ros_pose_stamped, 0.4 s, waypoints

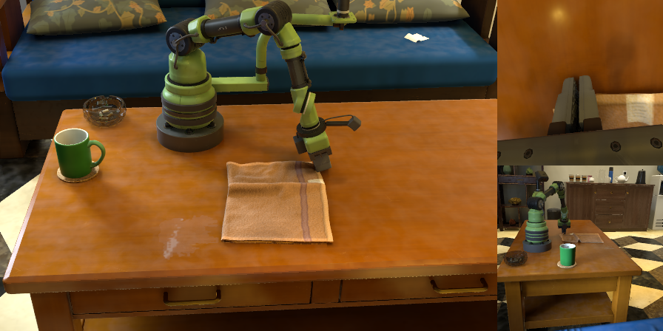R 190 320 20, -1 31 -95, 100 6 0, 4. Camera 1489 35 866, -84 7 -54, 7 100 1
pose: {position: {x: 0.1895, y: 0.3200, z: 0.0200}, orientation: {x: -0.677, y: -0.719, z: -0.108, w: 0.112}}
gripper: {position: 0.0040}

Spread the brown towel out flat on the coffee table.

pose: {position: {x: 0.1916, y: 0.3201, z: 0.0199}, orientation: {x: -0.678, y: -0.719, z: -0.108, w: 0.112}}
gripper: {position: 0.0034}
